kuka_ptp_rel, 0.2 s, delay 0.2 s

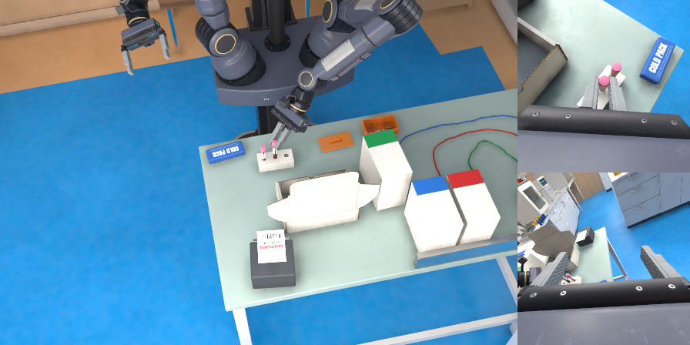R joints 70 -19 -37 131 59 90 63, 187 -415 322, 96 7 -29, -3 -94 -34, 110. L joints 0 49 36 126 50 -23 85, 391 -85 106, 35 -57 -74, -86 -52 0, 14. Torso joints 578. Base. Camera 1555 -245 1659, -57 5 -82, 17 98 -6

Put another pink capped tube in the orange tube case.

R: PTP_REL {A1 0.03, A2 -0.18, A3 0.10, A4 -0.03, A5 -0.03, A6 -0.01, A7 0.21}
L: PTP_REL {A1 -5.25, A2 -5.12, A3 -6.37, A4 -0.07, A5 24.73, A6 4.36, A7 -23.19}
L: GRIP(9.1)
